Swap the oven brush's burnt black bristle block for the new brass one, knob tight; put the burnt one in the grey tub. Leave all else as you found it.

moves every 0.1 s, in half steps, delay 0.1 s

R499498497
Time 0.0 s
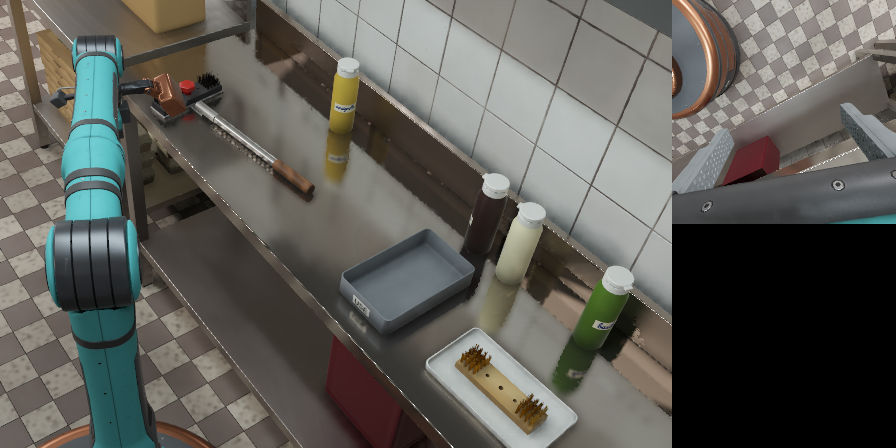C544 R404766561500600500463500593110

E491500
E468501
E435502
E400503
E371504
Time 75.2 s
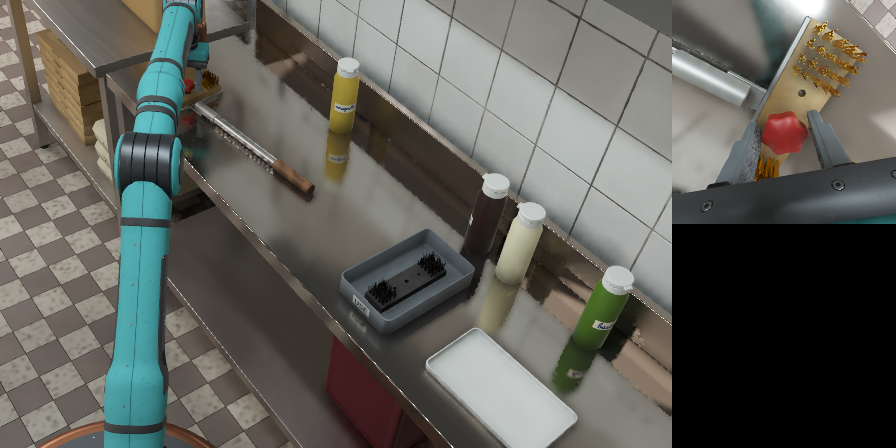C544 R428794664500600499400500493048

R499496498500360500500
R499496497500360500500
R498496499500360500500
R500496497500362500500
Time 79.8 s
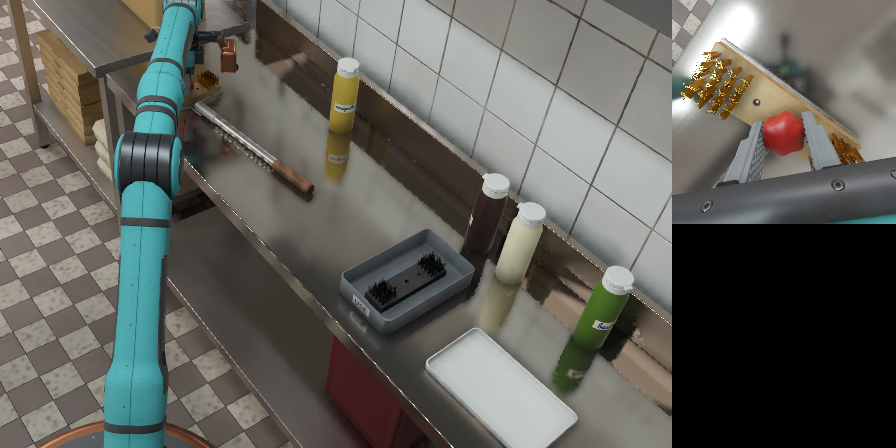C544 R427795664500600500501500600037

R499498496500640500500
R500498496500612500500
R499498496500568500510
R500498497500498500500
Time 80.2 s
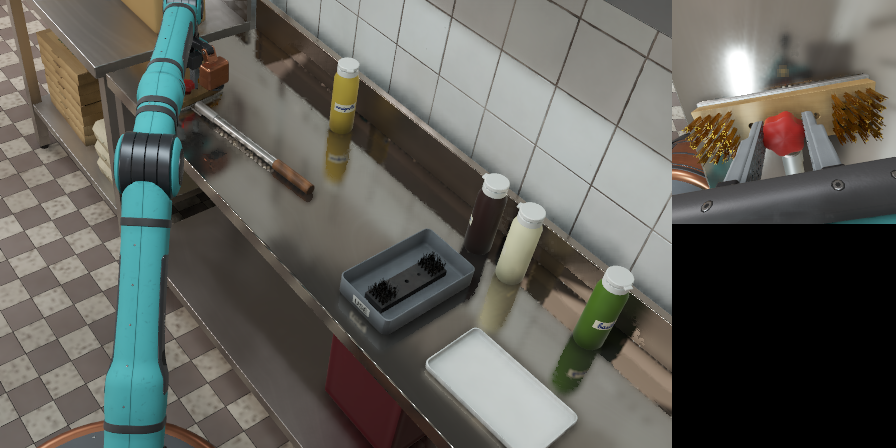C544 R427795664500600500572500569037

R498496499500434500500
R498496499500386500500
R499496499500366500500
R498496497502360499500
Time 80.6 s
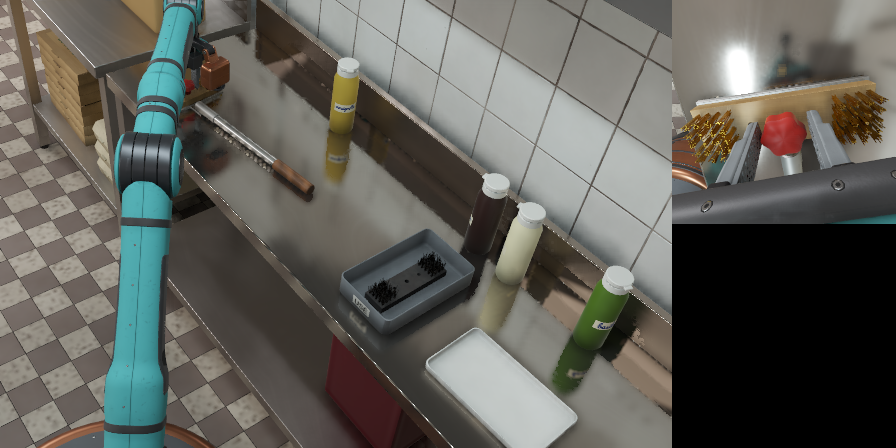C544 R428795664499600500557501582047

R498496496502360499500
R499496496502360500500
R500496498500360500500
R500496498500360500500
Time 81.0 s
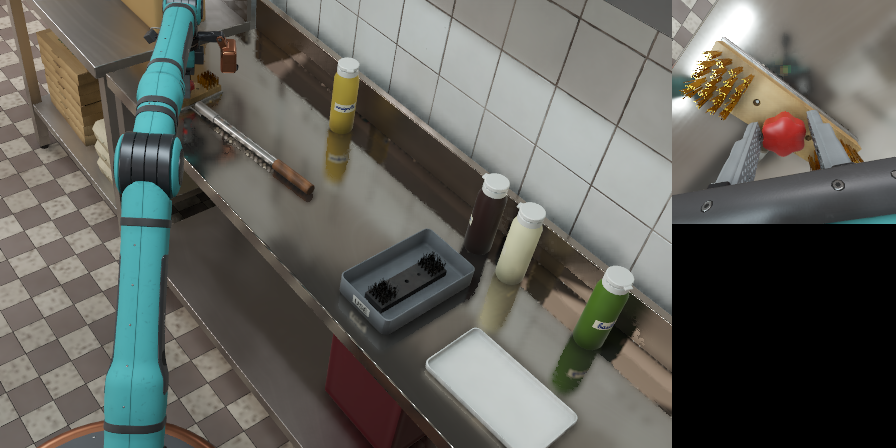C544 R427795663500600500479500598047

R499496497500360500500
R498496496500360500500
R499496496500360500500
R499496498500360500500
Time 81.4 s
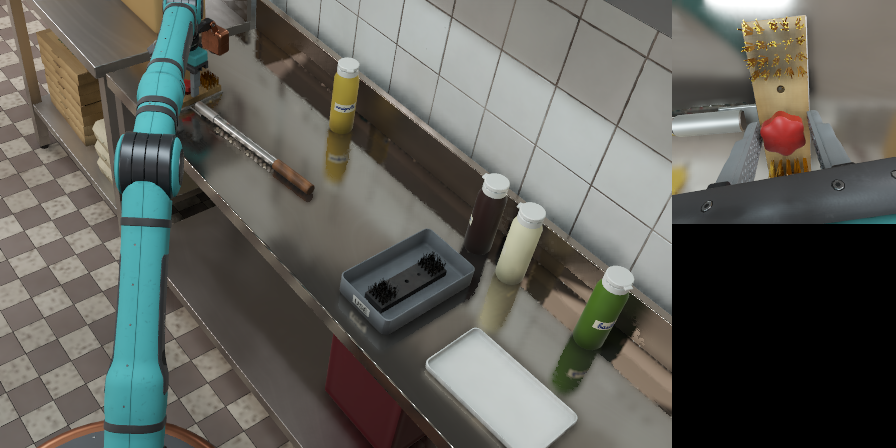C544 R428795663500600499414500552047

R499496498501360502500
R500496498500360502500
R500496498502360502500
R501496498502362501500
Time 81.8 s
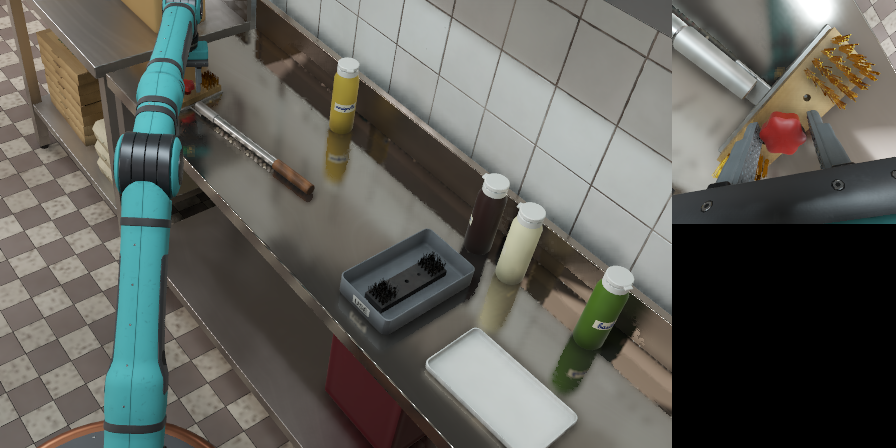C544 R427795663500600499404500473047

R499496497500362500500
R500498497500362500500
R499498498500360500500
R499498498500360500500
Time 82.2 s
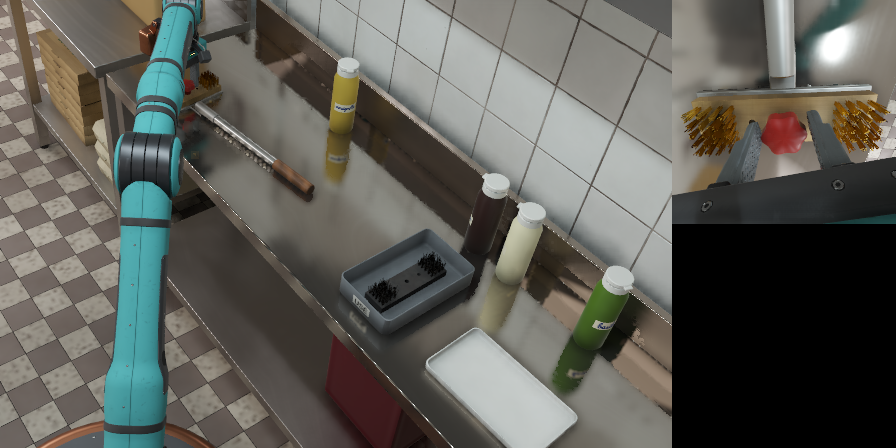C544 R428795663500600500453500412047

R499496498500360500500
R498496498500360500500
R498496498500360500500
R499496497500360500500
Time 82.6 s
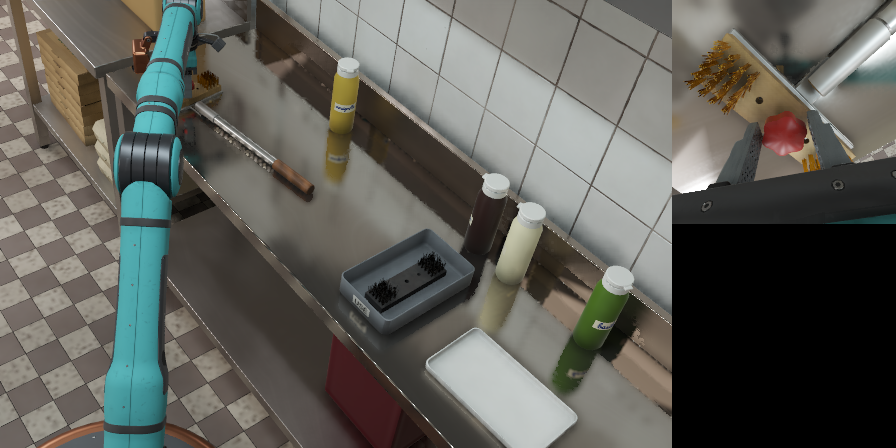C544 R428795664500600500532500405047

R499496497498360499500
R500498497499374499500
R499498498499414498500
R498496496500458500460
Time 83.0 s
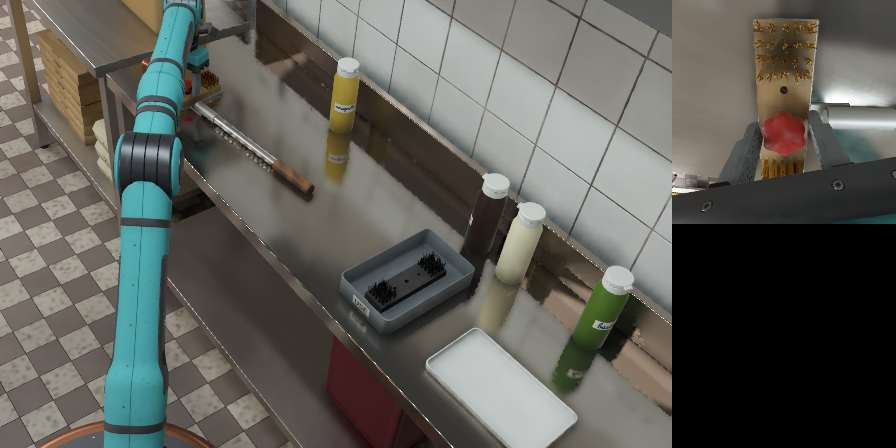C544 R428795663500600500591500458047

R499496496500488500460
R499496496500500500490
R500496498500502500490
R500496498500502500490
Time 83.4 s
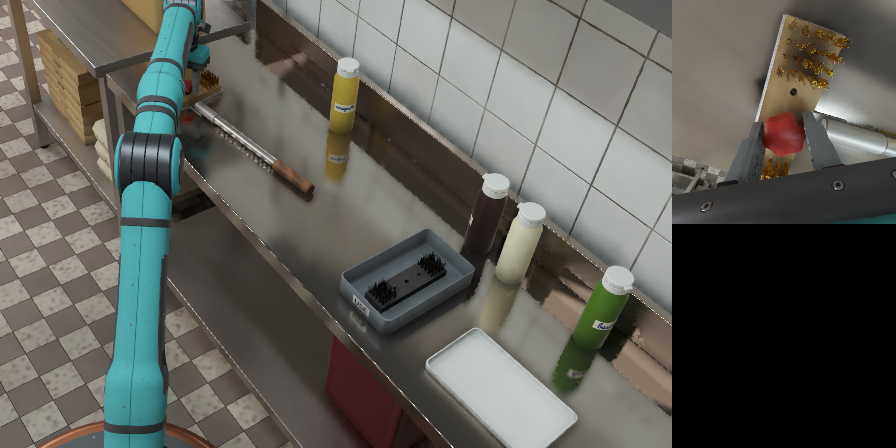C544 R428795663500600500597500476037

hold
hold
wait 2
R499496498502544499500
R499496498502590499500
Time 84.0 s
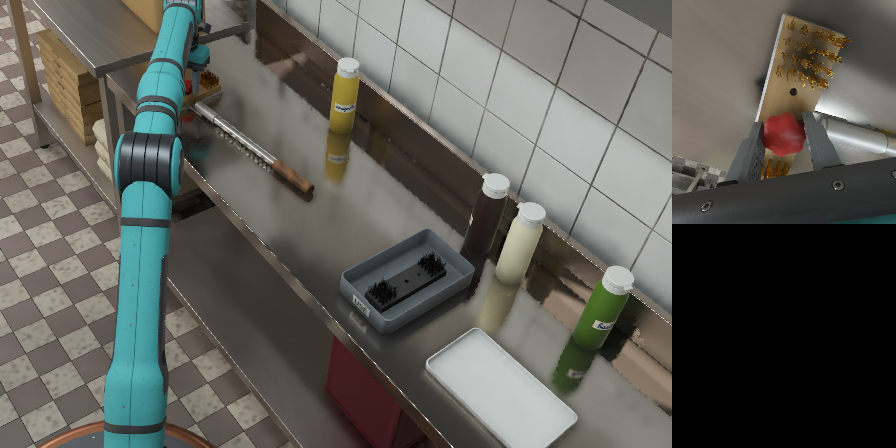C544 R428795663500600500597500475037

R499496496500628500500
R498496496500638500500
R498496497500640500500
R498496499500640500500
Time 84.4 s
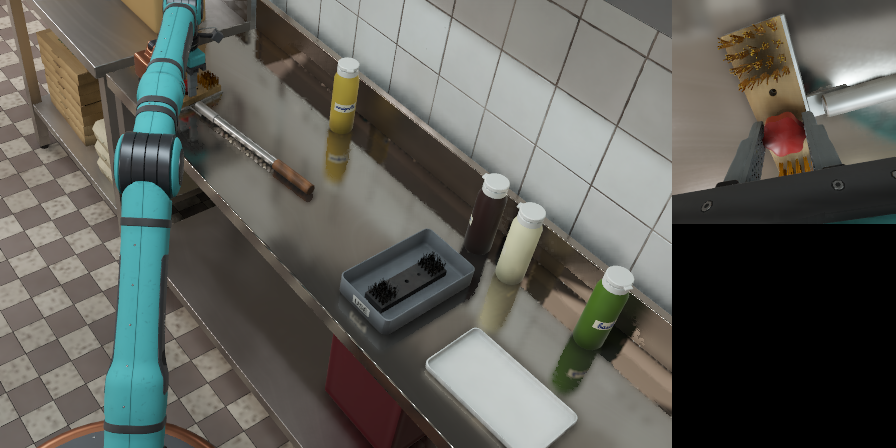C544 R428795663500600500558500419037

R499496497500640500500
R499496497500640500500
R498496498500640500500
R498496498500640500500
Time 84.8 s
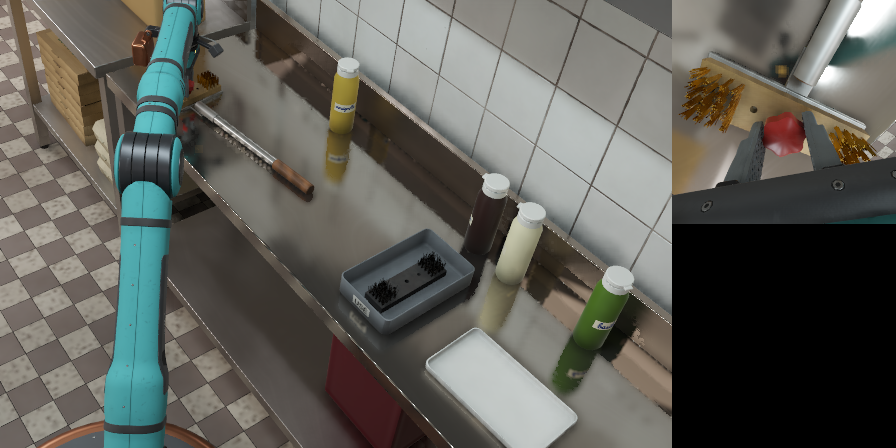C544 R428795663500600500480500402037

R499496498500640500500
R498496497500640500500
R499496496500640500500
R500496497500640500500
